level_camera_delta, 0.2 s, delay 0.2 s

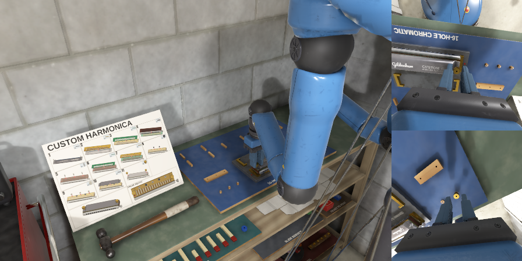R 477 692 1064, 0 100 0, 98 0 18, 24. L 200 682 893, 0 100 0, -88 0 -47, 22. Base. Camera 757, -2 51 86, 100 5 0

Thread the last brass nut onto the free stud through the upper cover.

L500496500500455500503 B500500500
